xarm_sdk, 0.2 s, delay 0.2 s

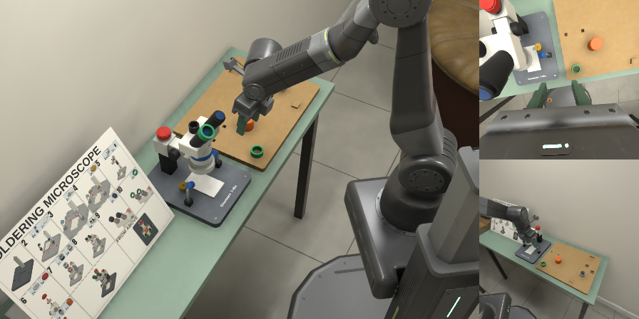R 294 364 186, 10 14 -98, 73 -68 -2, 50. Base. Camera -688 505 1236, 63 -8 -77, -13 -99 -1
arm.set_servo_cartesian([294.1, 364.0, 185.9, -178.9, -10.0, 46.6])
arm.set_gripper_position(385)
base.move(0.0, 0.0, 0.0)

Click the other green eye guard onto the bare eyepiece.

arm.set_servo_cartesian([338.3, 336.2, 107.4, -180.2, -2.4, 51.9])
